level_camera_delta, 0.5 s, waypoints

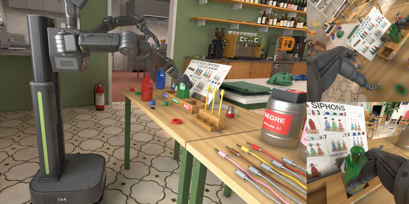R 209 249 1278, 22 82 53, 93 -1 -37, 74, tips 12 -5 104, 17 84 106, 3 81 106, -11 79 103, -23 81 89. L -16 21 1517, 0 100 0, -99 0 -12, 81, tips 13 10 103, 18 -89 104, 3 -90 105, -11 -90 102, -24 -88 86. Base. Camera 1123, 1 28 96, 100 -5 0

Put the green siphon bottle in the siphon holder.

R499501500500500500504t500497500i500502500m500503500r500503500l500501499 L500500500500500500500
